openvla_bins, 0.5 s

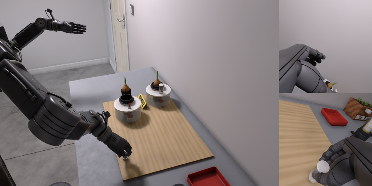R -63 241 909, 18 68 71, 86 25 -45, 18, tips 13 23 104, 20 55 105, 5 54 105, -9 34 54, -18 33 49. L -344 -369 1223, 82 31 -48, -56 21 -80, 81, tips 13 10 103, 18 -89 104, 3 -89 105, -11 -90 102, -24 -88 86. Base. Camera 746, -4 -85 -53

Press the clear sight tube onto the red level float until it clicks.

128 114 123 128 127 128 8 129 131 127 128 126 127 128 126 127 128 128 125 128 128 126 128 128 128 128 128 128 255 128 128 128 128 128 128 128 128 128 128 128 128 128 128 128 128 128 128
